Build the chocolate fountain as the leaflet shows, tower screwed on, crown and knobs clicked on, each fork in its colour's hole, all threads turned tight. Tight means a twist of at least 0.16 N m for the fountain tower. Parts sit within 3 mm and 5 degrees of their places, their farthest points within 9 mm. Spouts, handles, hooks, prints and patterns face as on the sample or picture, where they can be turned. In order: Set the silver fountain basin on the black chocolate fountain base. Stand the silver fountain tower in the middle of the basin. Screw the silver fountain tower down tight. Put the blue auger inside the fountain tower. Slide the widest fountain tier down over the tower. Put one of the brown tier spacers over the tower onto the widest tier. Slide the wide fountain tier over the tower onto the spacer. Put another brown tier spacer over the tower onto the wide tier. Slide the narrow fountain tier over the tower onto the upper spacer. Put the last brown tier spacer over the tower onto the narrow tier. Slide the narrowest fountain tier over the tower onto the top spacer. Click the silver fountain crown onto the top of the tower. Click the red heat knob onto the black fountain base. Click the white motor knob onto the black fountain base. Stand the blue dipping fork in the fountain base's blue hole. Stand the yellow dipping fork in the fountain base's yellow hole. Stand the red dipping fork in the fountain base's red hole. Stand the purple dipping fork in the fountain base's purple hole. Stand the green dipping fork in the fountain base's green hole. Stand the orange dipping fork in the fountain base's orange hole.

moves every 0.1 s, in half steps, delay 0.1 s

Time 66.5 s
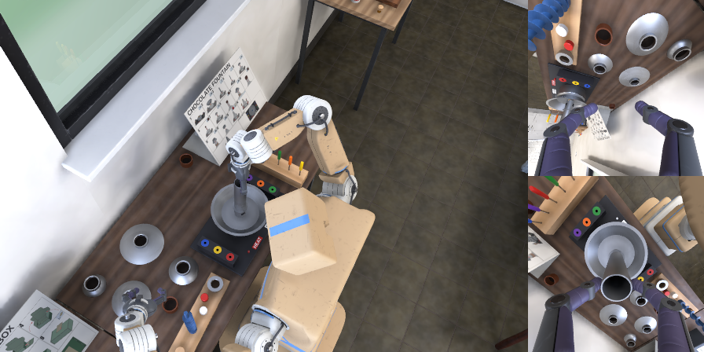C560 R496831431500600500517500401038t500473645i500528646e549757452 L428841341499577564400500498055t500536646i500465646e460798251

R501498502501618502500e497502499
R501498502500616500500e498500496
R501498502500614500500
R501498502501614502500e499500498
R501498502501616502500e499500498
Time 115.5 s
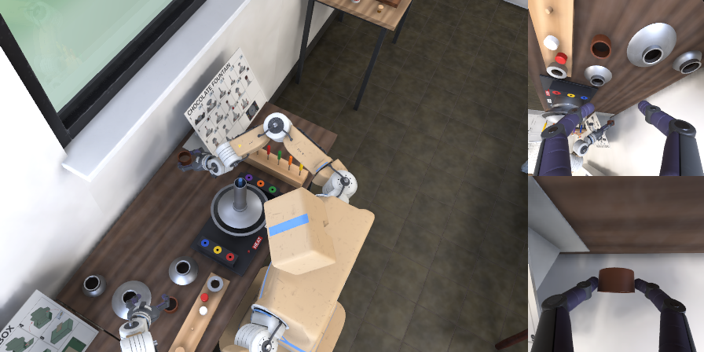C560 R442880486434560545444501417049t500467646i500533647e529808474 L427859341499576565400500498065t500541646i500460647e460805249

R546440462498460501500
R546440462498460501500e582478547
R546440462498462501500e580490542
R544436463500460500500e578488533
R544438463500460500500e574484524
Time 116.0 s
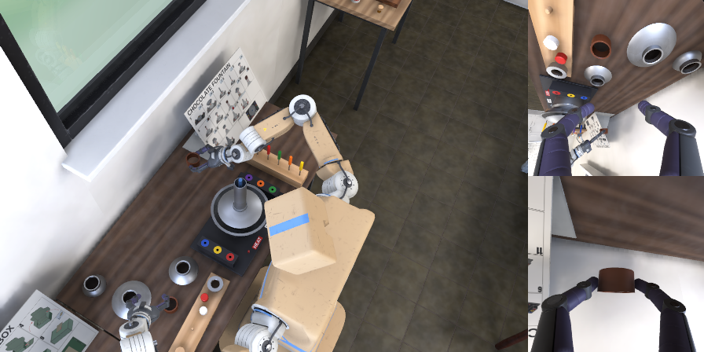C560 R453865475423560520475500403049t500467646i500533647e550799486 L427859341499576565400500498065t500541646i500460647e460805249

R544440463500460500500e571486519
R544440463498462501500e566486513
R544438463497462499500
R543438464499462498500
R544438463500460500500
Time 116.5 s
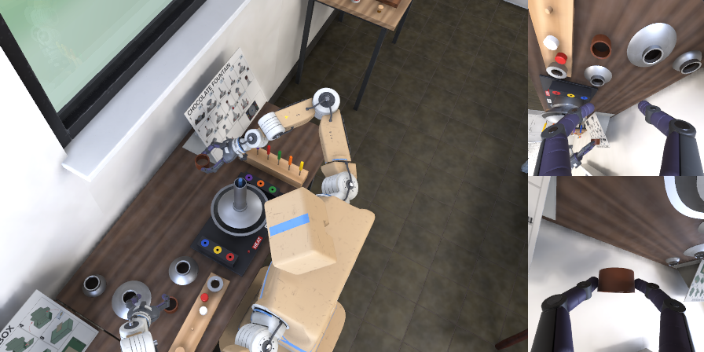C560 R464849464420560493509500400049t500467646i500533647e568795490 L428859341499576565400500498065t500541646i500460647e460805249

R544438463500460500500
R543440464500460500500
R542438462499460498500
R542438462499460498500
R542438462497462499500
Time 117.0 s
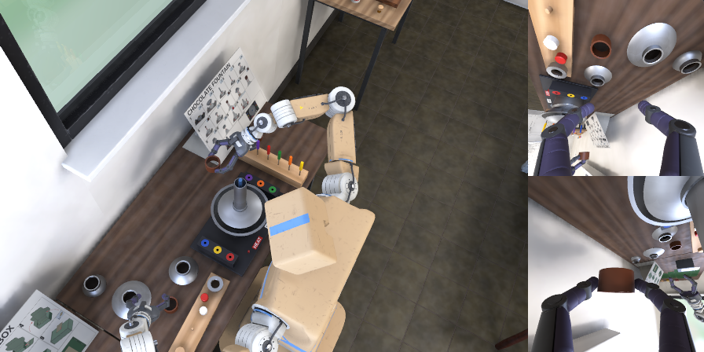C560 R473836455426560469539501408049t500467646i500533647e579793491 L428859341499576565400500498065t500541646i500460647e460805249

R544438461498460501500
R544440461500460500500e507478492
R545442460500460500500
R548452457500460500500
R549464454499462498500
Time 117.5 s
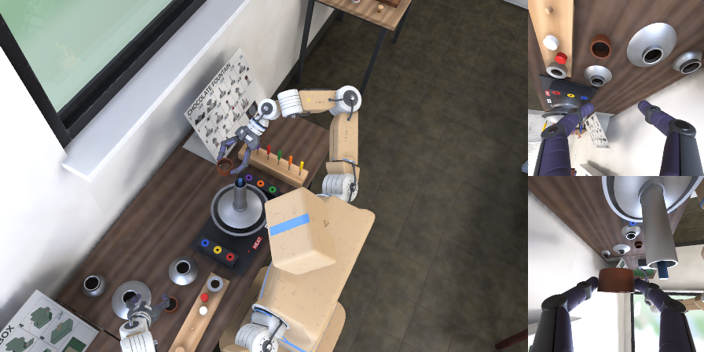C560 R486820443443560444570500429049t500467646i500533647e583789489 L428859341499576565400500498065t500541646i500460647e460805249

R547478455499464498500
R543492460498470501500
R534498468498478501500
R522500481500486500500
R513498489500492500500
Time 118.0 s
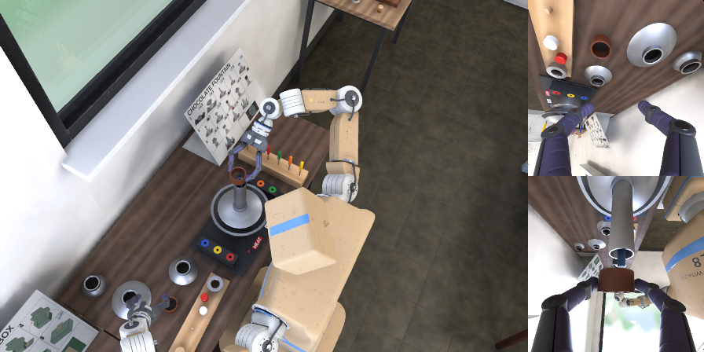C560 R496816433459560431586500449049t500467646i500533647e583788489 L428859341499576565400500498065t500541646i500460647e460805249

hold
hold
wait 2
R508520503
R513538505
R511530504
